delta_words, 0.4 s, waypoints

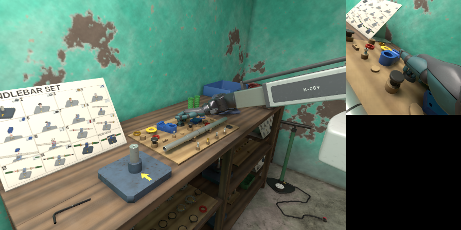R 62 426 940, -42 90 -13, -87 -35 34, 0, tips 64 96 79, 23 73 107, 4 75 113, -12 72 107, -30 64 93. Base. Camera 433, 1 36 93, 100 -2 0

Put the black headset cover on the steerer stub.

R right 4 down 4 near 1 tipaway 1t501500500i500506501m501510502r498506503l499505501
